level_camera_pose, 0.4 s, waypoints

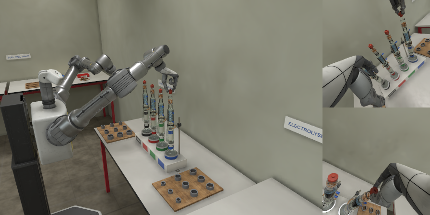R 45 411 1406, 0 100 0, 95 0 31, 8, tips 16 33 134, 17 66 136, 7 48 68, -12 47 60. L -264 470 1604, 0 100 0, -95 0 -32, 70, tips 12 -8 134, 26 -93 136, 6 -94 135, -11 -43 71. Base. Camera 924, -1 35 94, 100 2 0
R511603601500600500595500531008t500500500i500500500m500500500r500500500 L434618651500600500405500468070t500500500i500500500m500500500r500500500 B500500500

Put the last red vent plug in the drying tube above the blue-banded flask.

R511604601500600499595501531000t503519494i503482493r500499500
